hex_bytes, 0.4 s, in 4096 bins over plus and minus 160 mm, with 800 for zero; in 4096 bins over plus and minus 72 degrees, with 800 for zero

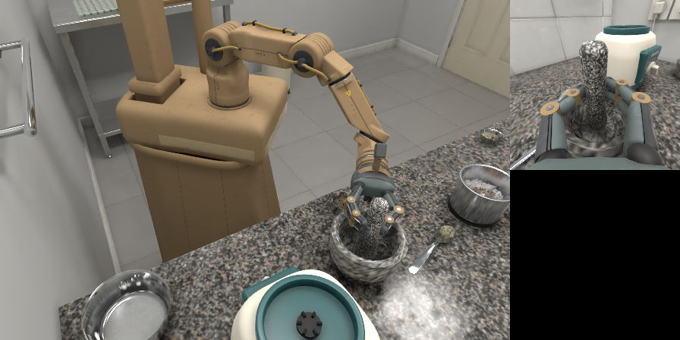R 193 457 375, -21 9 -97, -98 -1 21, 20, tips 0 -17 122, 10 17 122, -10 17 122. Camera 574, -1 66 75, 100 2 0

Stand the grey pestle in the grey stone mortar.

80480A7FE800800800EE08006AD89D80091D871800932882
